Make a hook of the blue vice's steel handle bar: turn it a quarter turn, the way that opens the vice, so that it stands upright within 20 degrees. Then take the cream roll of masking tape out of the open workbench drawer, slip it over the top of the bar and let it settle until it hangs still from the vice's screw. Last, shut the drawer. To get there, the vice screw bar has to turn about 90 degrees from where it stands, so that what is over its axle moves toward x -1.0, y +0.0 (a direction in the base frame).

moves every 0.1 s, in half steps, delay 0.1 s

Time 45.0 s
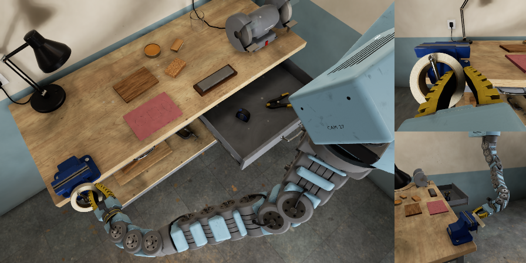C562 R395751318436516575572476565016e491724275

hold
hold
R500500500
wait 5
R502502500
R504502501
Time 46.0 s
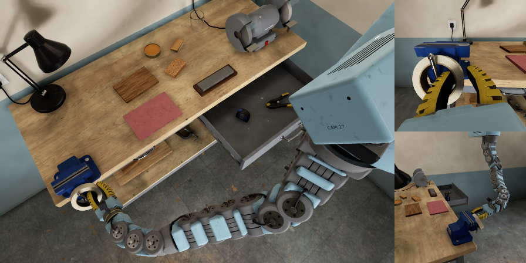C562 R395751318436516575571475566030e492725276

hold
hold
hold
R513500480
R529498464
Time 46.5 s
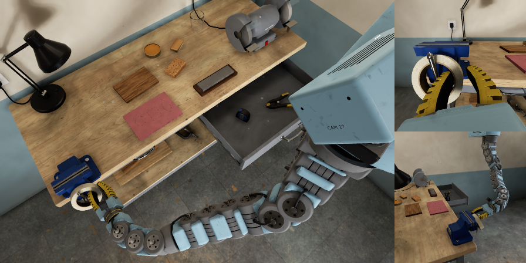C562 R396751318436516575571475566030e492726276

R544500455
R552498461
R557496466502502500500
R558496473
R550496479
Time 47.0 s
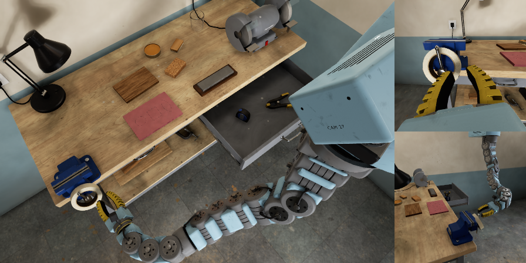C562 R408750307436516575571476566030e503733280

R538496486
R518498492
hold
R500500500
hold
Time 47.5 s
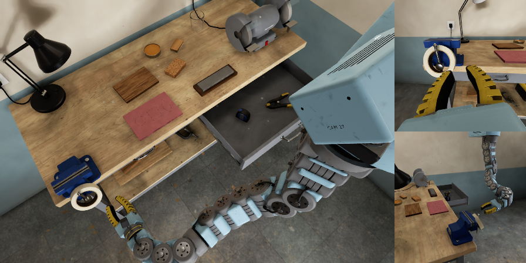C562 R416749304436516575571476566030e508736282

hold
B500502495
B501505488
B501508479
B501512470
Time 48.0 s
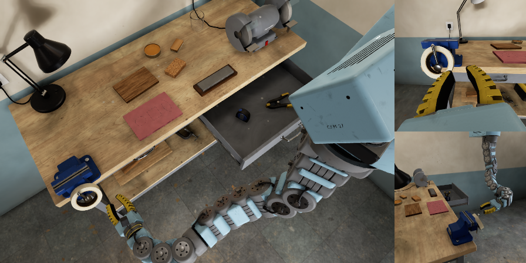C562 R416749306437515576572475564030e508736282

B502515462
B502518455
B502522448
B501525441
B500528436
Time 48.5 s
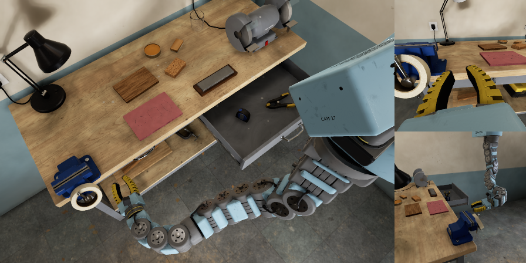C562 R420749327450515585582475552030e507736289

B498530431
B496532427
B495533424
B493535421
B490535420
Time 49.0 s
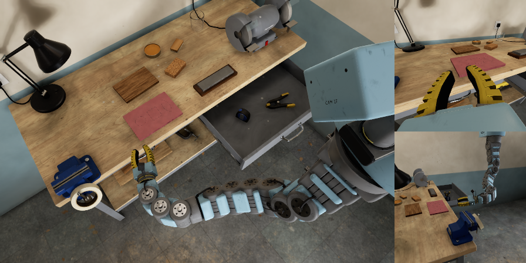C562 R438749361475515596593475529030e512736302

B487534420
B486533420
B485531421
B483529424
B482526428
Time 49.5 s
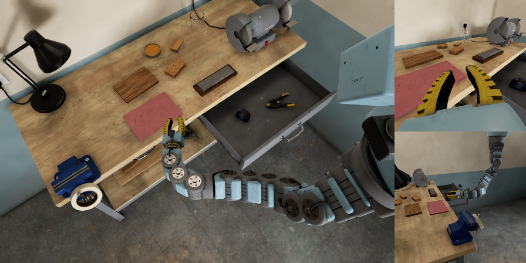C562 R475749395505515599597475499030e527736317

B483523433
B483520437
B484517443
B486515449
B487511457
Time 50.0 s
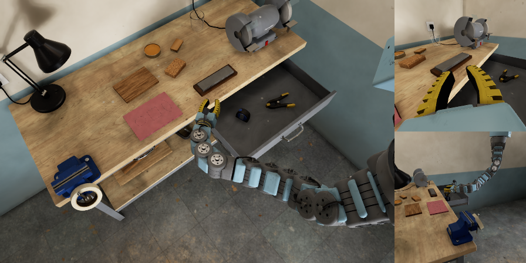C562 R516749417530515594593475474030e546736327

B489508465
B492507473
B494505481
B496502489
hold
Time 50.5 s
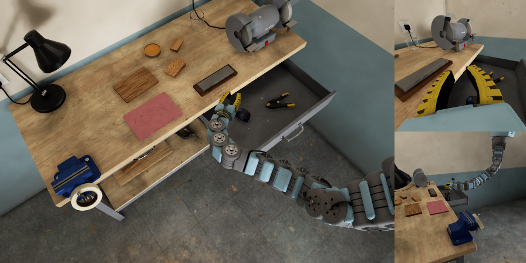C562 R538749424541516590590475463030e557736332

hold
hold
hold
R533508502489500502488
R566518499479498503477
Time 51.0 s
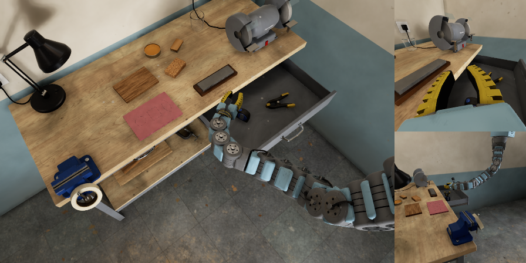C562 R539749425542515589589475462030e557736332

R590524501472496504500
R595526498469496503500
R597522498468496505500
R596522494470496505500
R592516493473494508500e604482510
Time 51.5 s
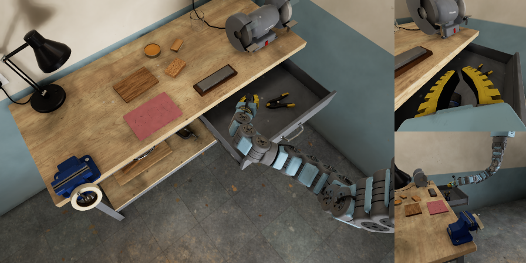C562 R562755424538540584591470472006e584735338

R591514491477494509500e613470510
R588516486479492509500e614464506
R578514482484492508500e603472491
R575512479486492509500
R574516474489490512500
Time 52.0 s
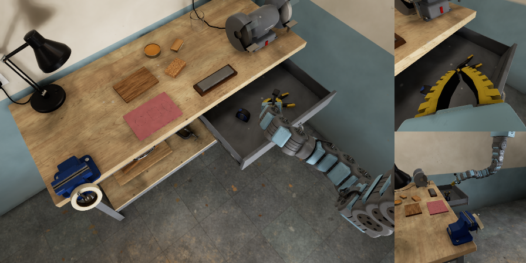C562 R585758420528558576595473485006e613728339

R572516472493488513500
R574520466495488511500
R569522461499488512500e580508422
R569530453501488513500e575512407
R567536444505486514500e573512392
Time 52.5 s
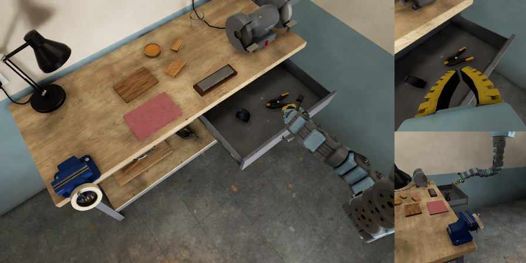C562 R605763412515565574598483496006e637728324

R564540437509484514500e557524372
R560548428511484513500e544524365
R552548426513486513500e546500377
R547552425516486512500
R540558427516486512500
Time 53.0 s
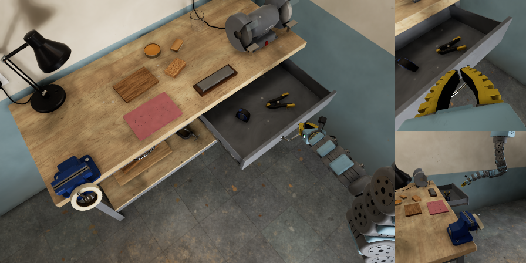C562 R622775394498560580600494507006e651732293

R527562445514490510500
R516564467509494506500
R505556487505496503500
R501546496502498500500
R496526501
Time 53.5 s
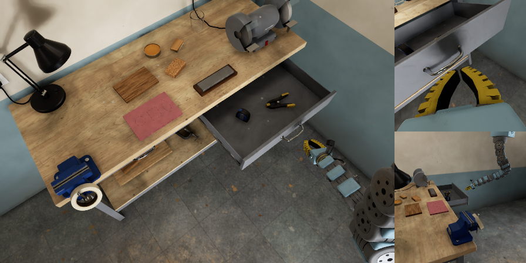C562 R628791382487551585599500515006e654740275

hold
hold
hold
hold
hold
hold
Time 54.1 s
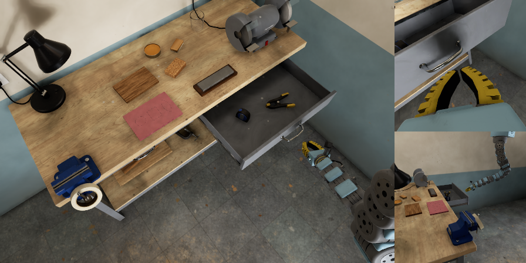C562 R628794382487551585599500515006e653743276

hold
R480498524492492498500
R462498547486486497500
R462494555488488497500e519474587
R468498542490492498500e505484567
R466500539e491500553
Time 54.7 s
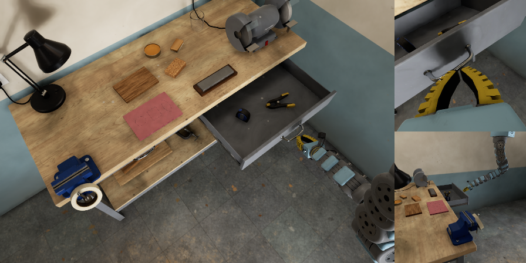C562 R621794391481557580597500523006e657738289

R462498547e478514548
R449498566502502500500e462528557
R442498581e447534566
R439498584502504500500
R440498580
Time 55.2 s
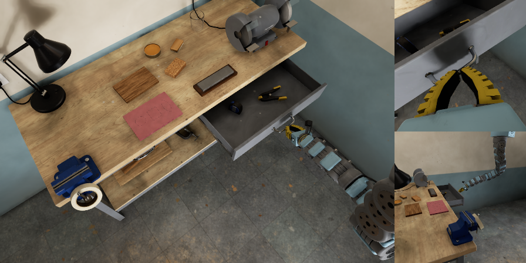C562 R609794407481558579597500524005e650742305

R438498578502504500500
R440498578
R440498580502502500500e427518565
R440498580504502501500e423516564
R440498580502504500500e423506566
